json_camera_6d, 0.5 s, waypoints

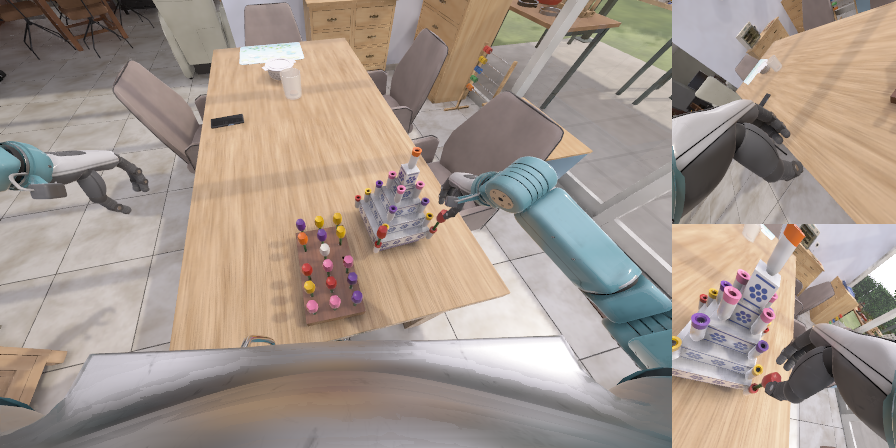R 284 -43 577, -1 55 84, 9 -83 54, 31, tips 16 23 125, 21 69 125, 4 69 125. L -414 -55 455, 0 54 84, -7 84 -54, 41, tips 15 -19 124, 21 -75 126, 4 -75 125. Base. Head -2 57. Camera 672, 0 -54 -84
{"right": {"position": [0.284, -0.043, 0.577], "rotation": [-0.996, -0.083, 0.043, 0.093, -0.834, 0.544], "gripper": 0.031, "thumb": [0.016, 0.023, 0.125], "index": [0.021, 0.069, 0.125], "middle": [0.004, 0.069, 0.125]}, "left": {"position": [-0.414, -0.055, 0.455], "rotation": [0.998, 0.057, -0.034, -0.067, 0.840, -0.538], "gripper": 0.041, "thumb": [0.015, -0.019, 0.124], "index": [0.021, -0.075, 0.126], "middle": [0.004, -0.075, 0.125]}, "base": [0.000, 0.000, 0.000], "head": [-0.035, 0.999]}

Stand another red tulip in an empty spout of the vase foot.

{"right": {"position": [0.194, -0.019, 0.537], "rotation": [-0.978, 0.172, -0.120, -0.209, -0.816, 0.539], "gripper": 0.038, "thumb": [0.016, 0.020, 0.125], "index": [0.021, 0.073, 0.125], "middle": [0.004, 0.073, 0.125]}, "left": {"position": [-0.414, -0.055, 0.455], "rotation": [0.998, 0.057, -0.035, -0.067, 0.840, -0.538], "gripper": 0.041, "thumb": [0.015, -0.019, 0.124], "index": [0.021, -0.076, 0.126], "middle": [0.004, -0.076, 0.125]}, "base": [0.000, 0.000, 0.000], "head": [-0.036, 0.999]}
